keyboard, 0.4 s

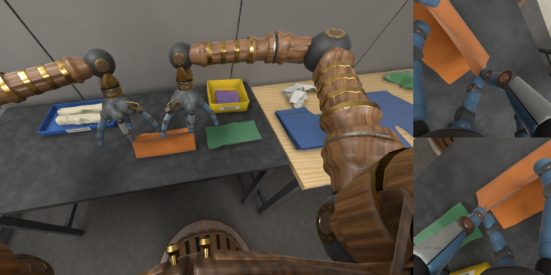R -67 532 430, 4 96 -27, -32 27 91, 0, tips 0 -5 181, 115 0 177, 0 13 183, -115 0 177. L -309 533 391, 5 96 -27, 31 -27 -91, 0, tips 0 7 180, 116 0 177, 1 -7 183, -115 0 177. Base. Head -10 54. Camera 649, 0 81 58, 100 0 0

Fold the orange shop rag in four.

R> a6 f24 w36 k6 l1 L> a7 f25 w36 k6 l1
